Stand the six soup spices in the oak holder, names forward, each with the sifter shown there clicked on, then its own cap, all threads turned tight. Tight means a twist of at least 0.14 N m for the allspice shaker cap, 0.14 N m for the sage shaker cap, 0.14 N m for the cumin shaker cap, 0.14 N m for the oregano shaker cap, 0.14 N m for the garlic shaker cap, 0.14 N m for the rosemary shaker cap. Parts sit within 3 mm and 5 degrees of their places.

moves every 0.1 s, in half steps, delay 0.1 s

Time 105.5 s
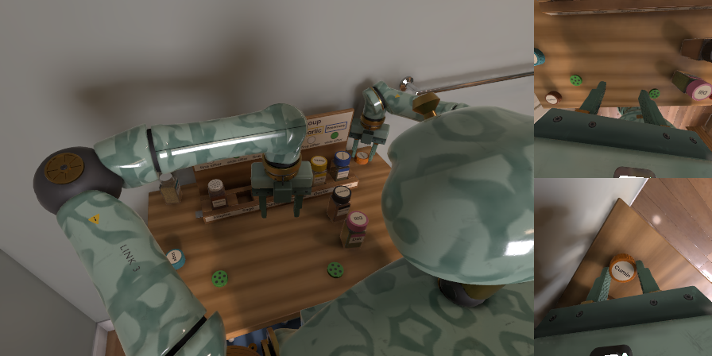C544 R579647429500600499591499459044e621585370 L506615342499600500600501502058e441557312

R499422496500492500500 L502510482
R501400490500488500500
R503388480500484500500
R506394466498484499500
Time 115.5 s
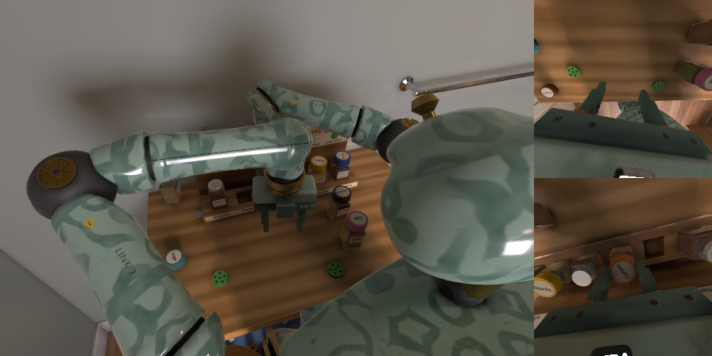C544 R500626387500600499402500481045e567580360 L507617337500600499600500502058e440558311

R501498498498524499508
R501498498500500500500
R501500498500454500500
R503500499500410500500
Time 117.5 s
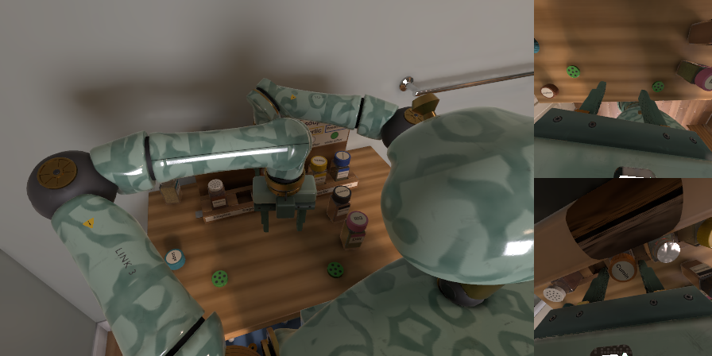C544 R500626387500600499598500518053e567573359 L507617337500600499600500502058e440558311

R501500498500496500500
R503500499500500500486
hold
hold
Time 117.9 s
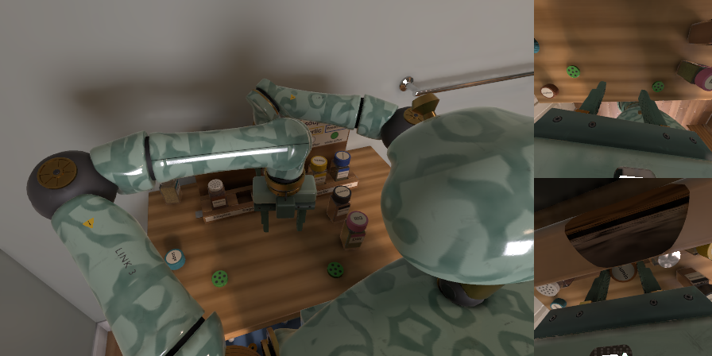C544 R500626387501600499597500523044e567573359 L507617337500600499600500502058e440558311

hold
R500498500500508500500
R500498500500546500491e499510502
R501500498500588500500
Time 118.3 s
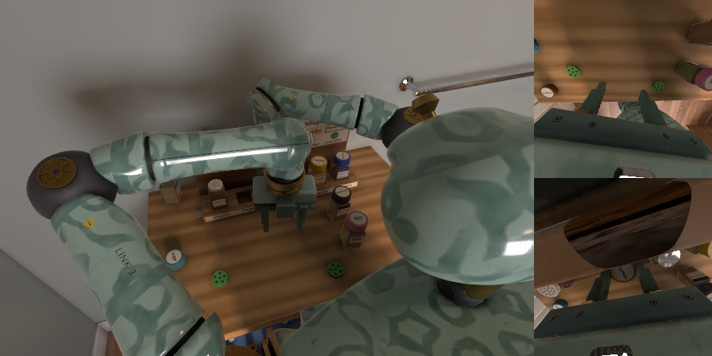C544 R500626387501600498598500518044e567573359 L507617336500600499600500502058e440558311

R501500498501610498500
R501500498501612498500
R503500499501612498500
R503500499501614498500
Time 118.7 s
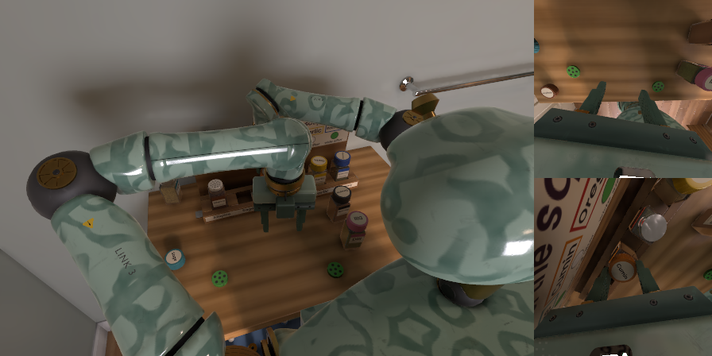C544 R500626387500600499583499445044e567575359 L507617336500600499600500502058e440558311

R503498499499614497500
R503498499499614497500
R501500496501614498500e499514502
R501500496501614498500
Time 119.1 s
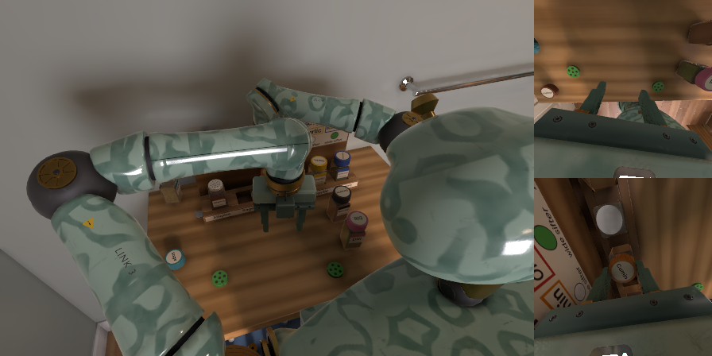C544 R500626387501600498516498401044e567576360 L507617337500600499600500502058e440558311

R501498496500614500500
R501498496498614499500
R501498496498614499500
R501498496498612499500
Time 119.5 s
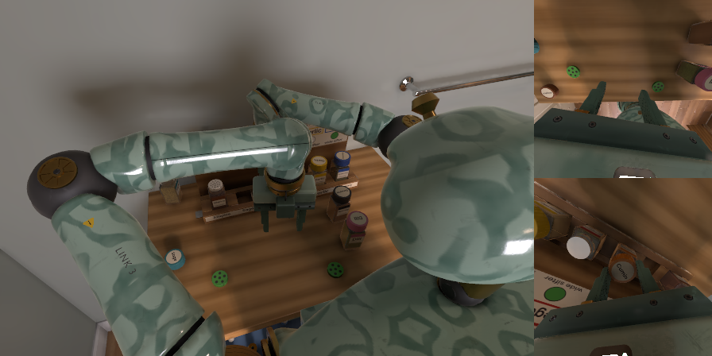C544 R500626387500600499439500421044e567578360 L507617337500600499600500502058e440558311

R501500496499614497500
R502500494499610497500e496516499
R501498496500586500490
R501498498500554500508
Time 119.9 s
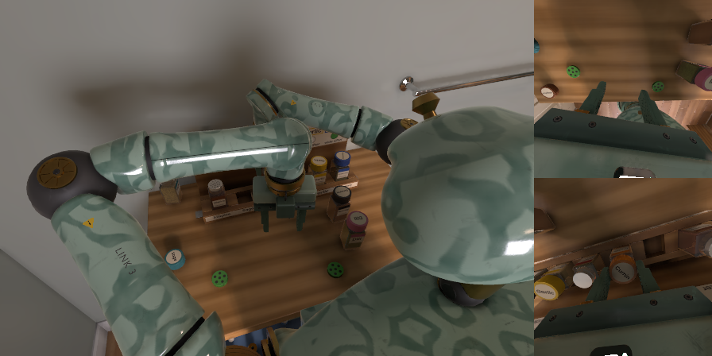C544 R500626387501600499401501485045e566580360 L507617337500600499600500502058e440558311

R501498498500528500500
hold
hold
R500500500500494500500
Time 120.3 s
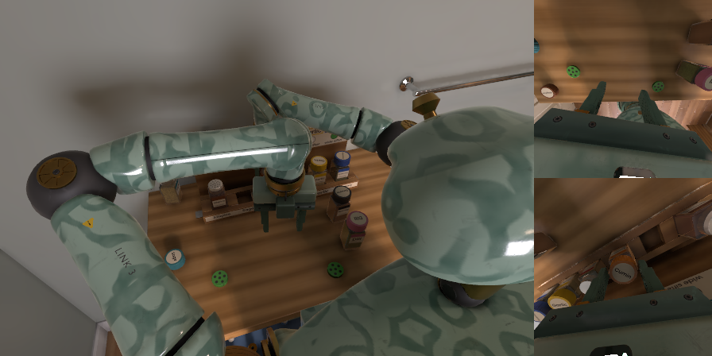C544 R500626386500600499400500502053e567581360 L507617336500600499600500502058e440558311

R500500500500458500500
R501498498500420500500
R501498498500398500500
R500498500500394500500
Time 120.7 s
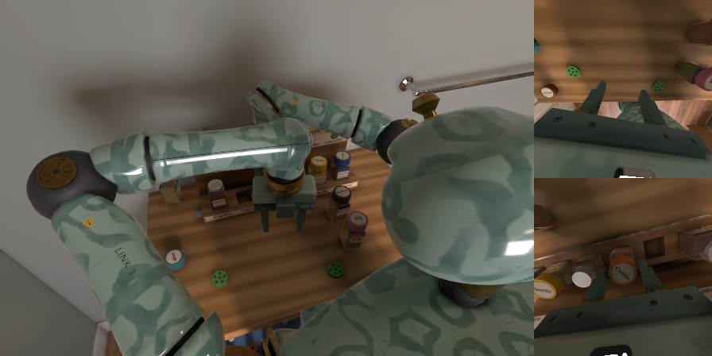C544 R500626386501600499406500465053e567580360 L507617337500600499600500502058e440558311

R500498500499394502500
R500498500499394502500
R501498498499394502500
R501498498500402500500
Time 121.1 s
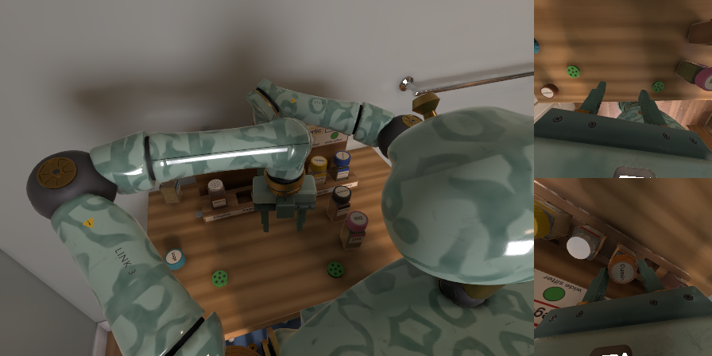C544 R500626387501600498457499410053e567578360 L507617337500600499600500502058e440558311

R501498498500438500500
R500498500500476500500
hold
hold
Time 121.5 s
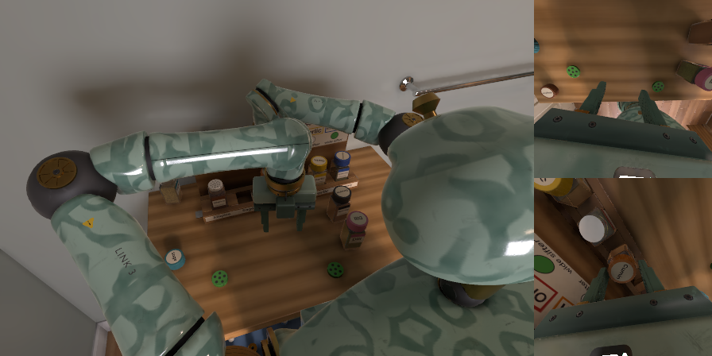C544 R500626387501600499493499400053e567576360 L507617336500600499600500502058e440558311

L487490508
L469482521
L444484538503498499500
R501500498 L425494550
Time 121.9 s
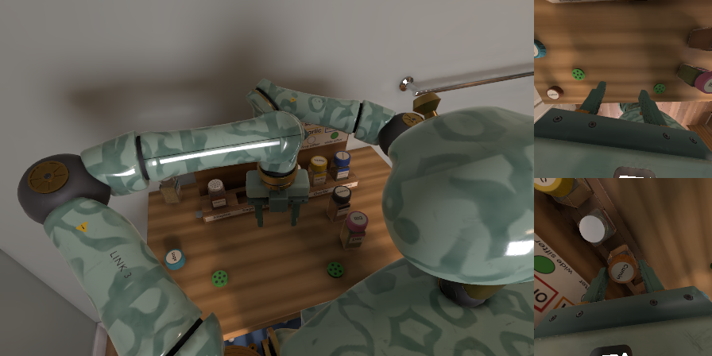C544 R500626387501600499493499400053e567576360 L502614339500600500600500502058e438558310

L412498558
L409500559504500501500
L409498559
L409498559504498501500
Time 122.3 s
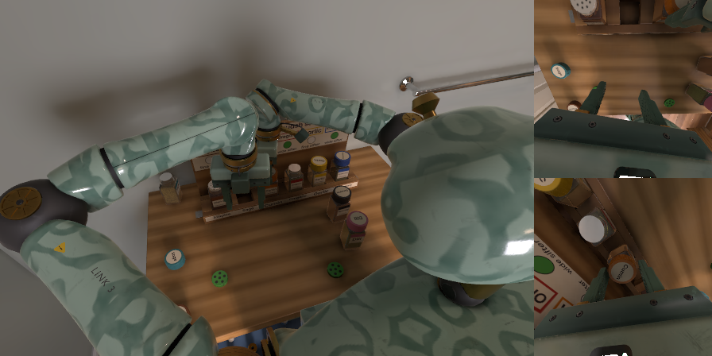C544 R500626387501600499493499400053e567576360 L484614351500600501600500503058e431563304

L410498562504498501500
R501496498 L410500562
R501480498500498500500 L411500560504500501500
R503464497500494500500 L411500560
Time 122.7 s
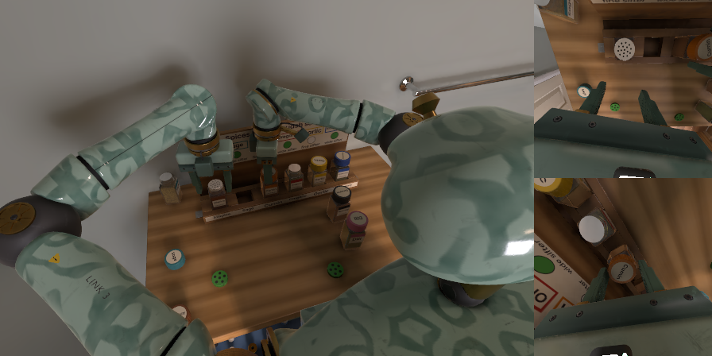C544 R500626386501600499493499400053e567576360 L465614364500600502600499504058e427568302

R512456491500482500500 L409498559504498501500
R522458485499472502505e531480513 L410498562504498501500
R535468480499466502500 L412498562
R542480477500464500500 L413502560506500502500
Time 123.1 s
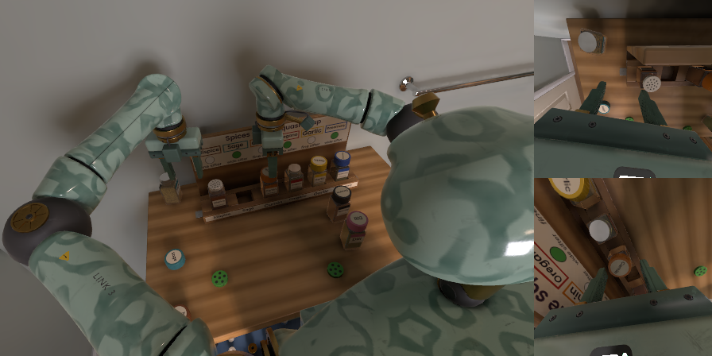C544 R503617384500600499507499400058e570572360 L446614376501600504600499505058e428571305

R546488472500462500500 L416514557
R545492469500462500500 L424526552504498501500
R547496470500462500500 L454538535504498501500
R547498470498464499500 L481540517
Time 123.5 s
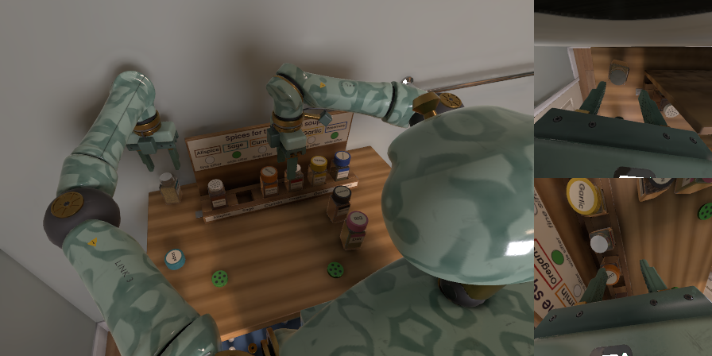C544 R512615379500600500534500406058e582569365 L429618387501600505600499506058e434575312

R547498468498464499500 L494524504
R547500468500464500500 L500506500
R547500470500462500500
R544502471500464500500
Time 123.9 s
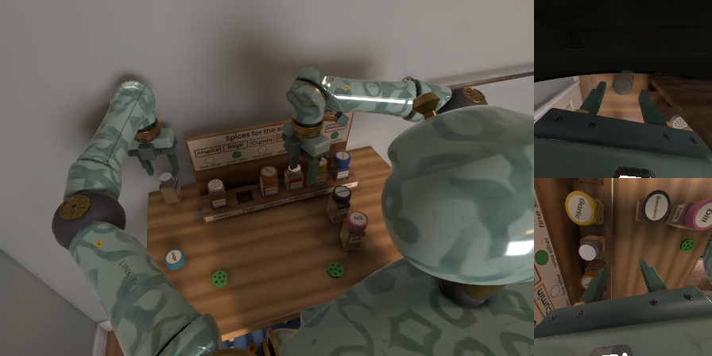C544 R522615373500600500557500418058e593568368 L428623388500600507600500506058e434579314

R533508478500472500500
R522512485498482499500
R512510491498490499500 L500500500
hold
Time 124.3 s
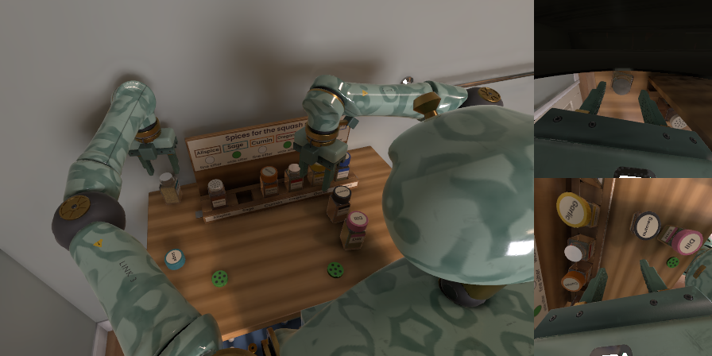C544 R528617369500600500571500430058e601569369 L428623388500600507600500506058e434579313

hold
L501498498
L501502498
L499518497
L497536497499500502500
L499552497
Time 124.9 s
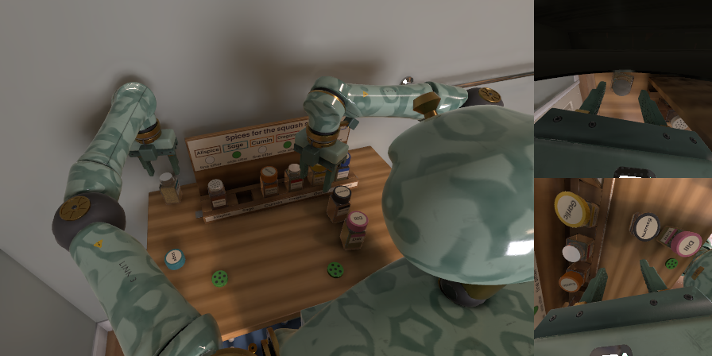C544 R529617369500600499572500430058e601569369 L428624388500600507600500506058e434580313

L501558498
L502546501
L500528500
L501512498
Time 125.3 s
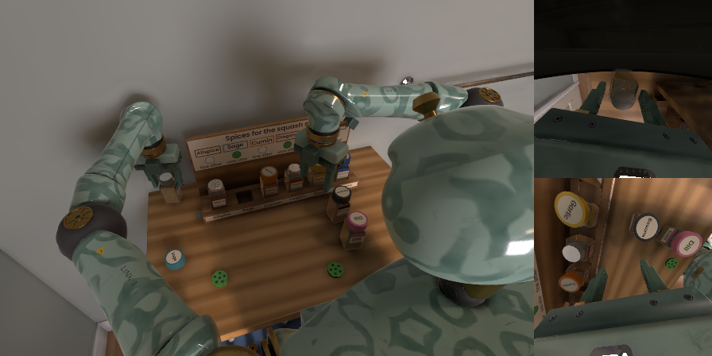C544 R529617369500600499572500430058e601569369 L428635388499600506600501506058e432585313

hold
hold
L500498500500500500480
hold
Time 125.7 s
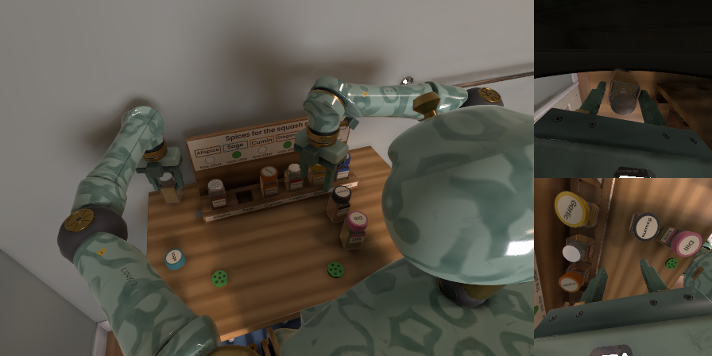C544 R529617369500600499572500430058e601569369 L428637388499600506600501506058e432586313

hold
hold
L501496498
L501478498500504500492
L501452498500510500500
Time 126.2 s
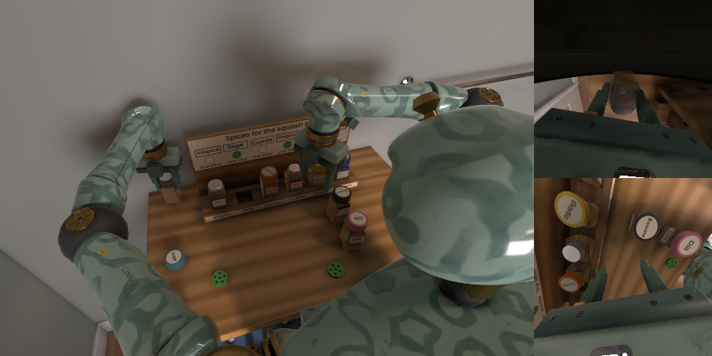C544 R529617369500600499572500430058e601569369 L428637388499600506600501506044e432586313

L504422495500522500500
L505404491500532500500
L508396484500538500500
L513400471500538500500
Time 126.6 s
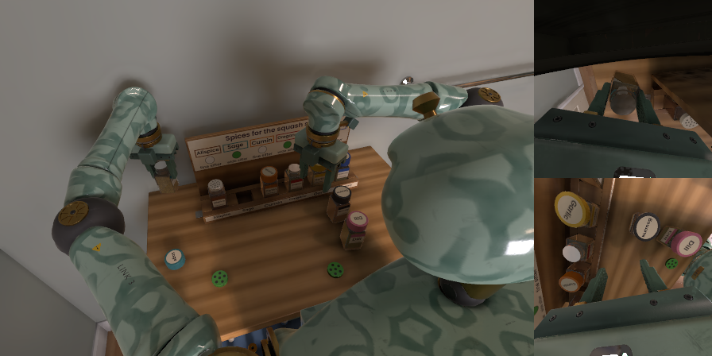C544 R529617369500600499572500430058e601569369 L428623387500600506600500491044e433580313

L520416450500538500500
L530436432500538500500
L549464428500540500500
L570486436498540499500
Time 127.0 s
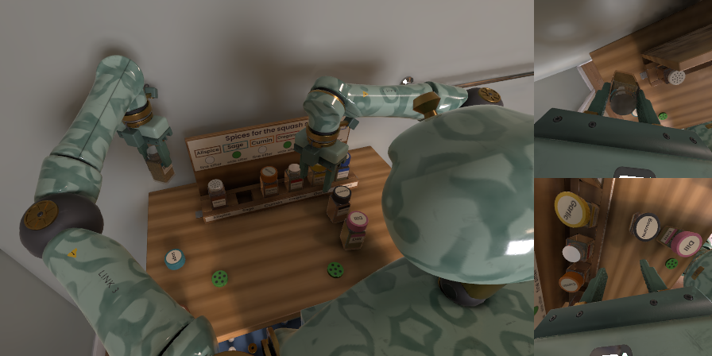C544 R529617369500600499572500430058e601569369 L432606378501600507593501464044e429573306

L588498461496538499500
L600500487496538499500
L607502510498538499500
L606502523501538498500
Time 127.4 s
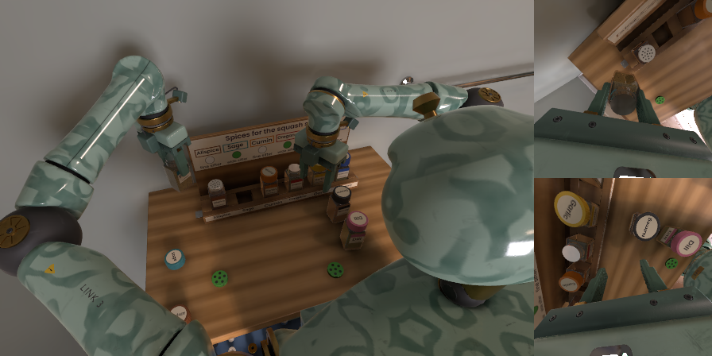C544 R529617369500600499572500430058e601569369 L449604370503600505580501440044e426572302

L601502532501538498500
L598504535500538500500
L594522533500538500500
L583542529501538498500
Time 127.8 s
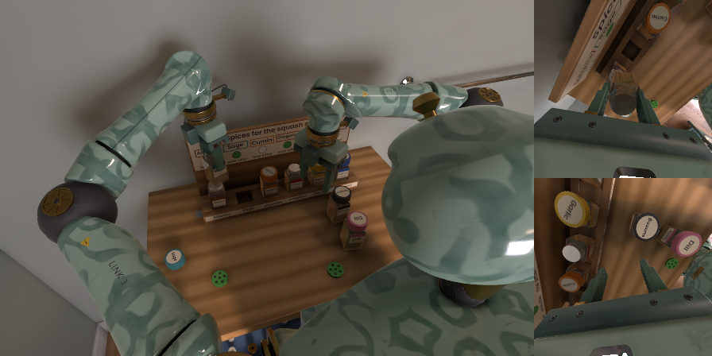C544 R529617369500600499572500430058e601569369 L470605377505600503560500420044e436571314

L555568519501538498500
L528584510501536498500
L510578501500528500500
L503556499502518501500
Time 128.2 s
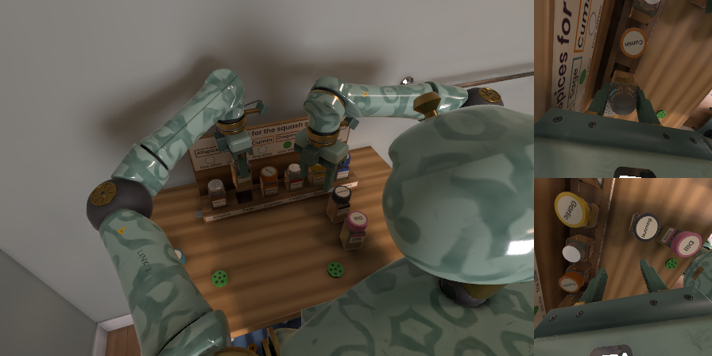C544 R529617369500600499572500430058e601569369 L482618381506600502536499407044e442581321

L501528498502508501500
hold
L498498499500500500500
hold
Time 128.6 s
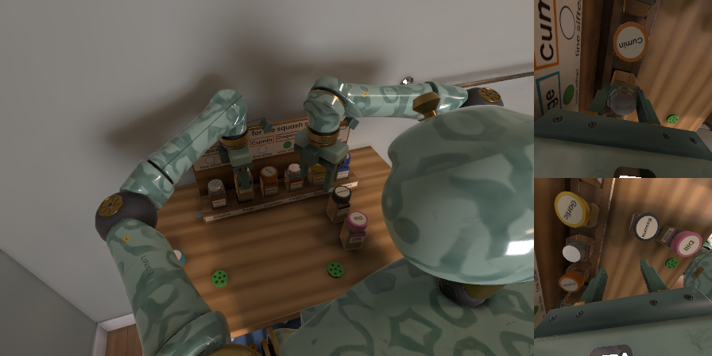C544 R529617369500600499572500430058e601569369 L483626381506600502528500404044e442587321

L500500500
L499506504
L497514509500502500500
L497520508
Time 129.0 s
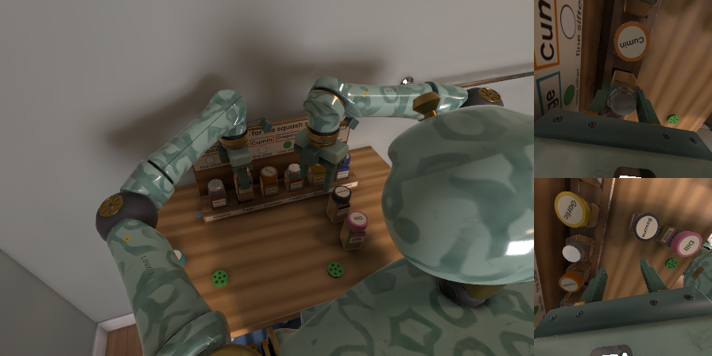C544 R529617369500600499572500430058e601569369 L482626382506600502528500404044e442587322

L499520502
L499524497
L501528498
L501524498
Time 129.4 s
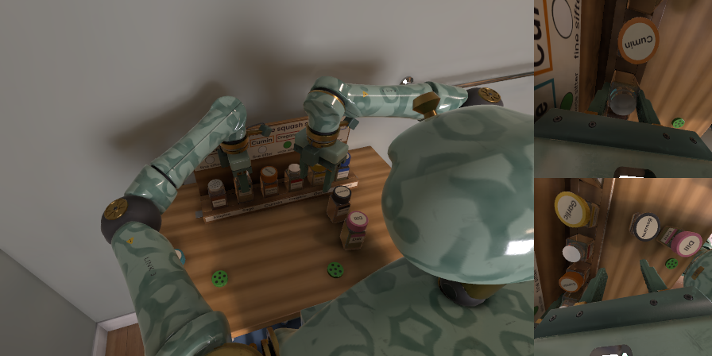C544 R529617369500600499572500430058e601569369 L482631383506600501527500404044e442591322

L501516498
L501506498
hold
hold
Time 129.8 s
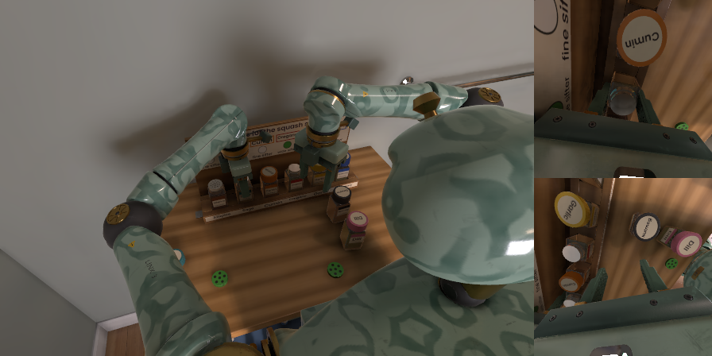C544 R529617369500600499572500430058e601569369 L482635383506600502527500404044e442593321

L501502498500500500511
hold
hold
hold
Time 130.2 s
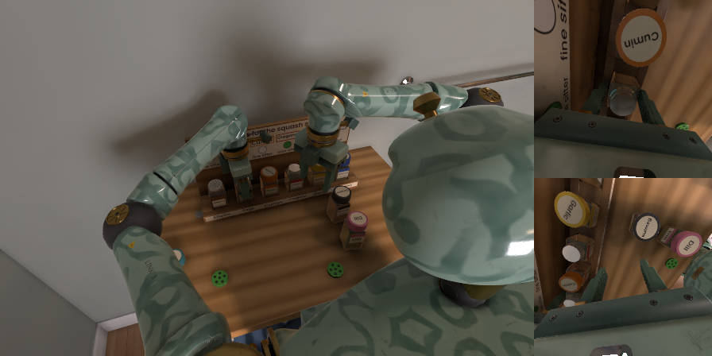C544 R529617369500600499572500430058e601569369 L482636383506600502527500404055e442594321

L500494500
L500476500
L499456497
L496434488500496500500
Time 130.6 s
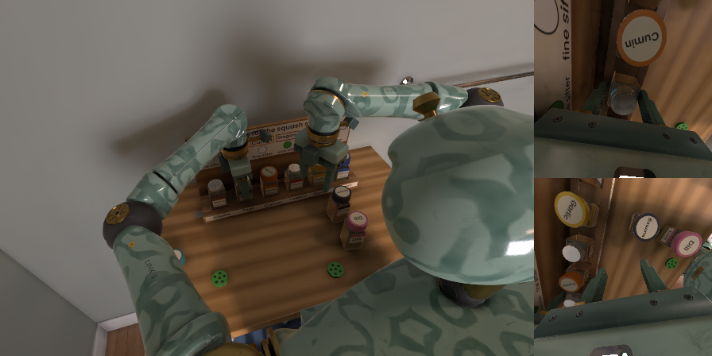C544 R529617369500600499572500430058e601569369 L482634383506600502527500404055e442592322

L489422471500492500504
L474438442499486502500
L462466415497482501500e438476440
L454488401497478501500e432490427
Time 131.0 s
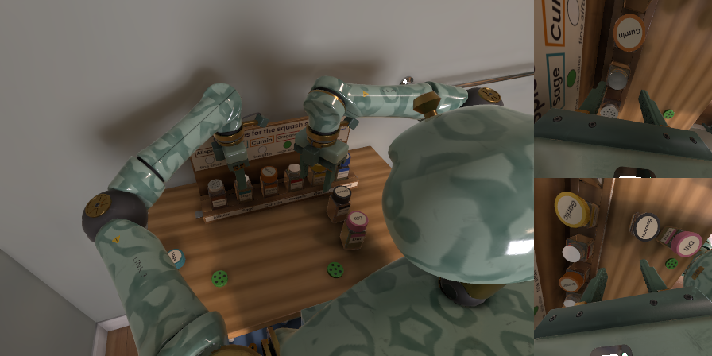C544 R529617369500600499572500430058e601569369 L479620377505600502533501406059e437583318

L453494399497478503500
L456496397497478503500
L456498395497478503500
L454502397497478503500
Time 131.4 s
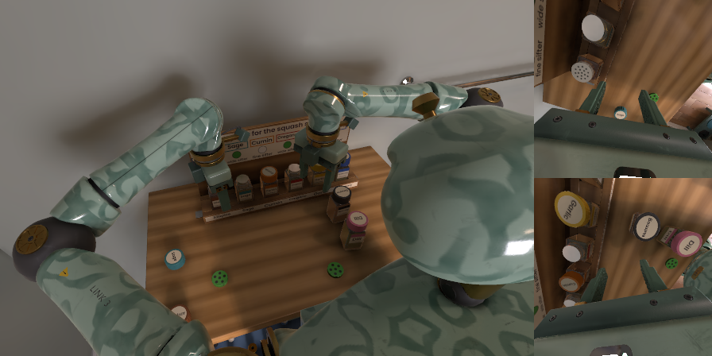C544 R529617369500600499572500430058e601569369 L470618357503600502547500412059e424580301

L454502397496478501500
L454500397496478501500
L456498397497478503500
L455500399497480503500
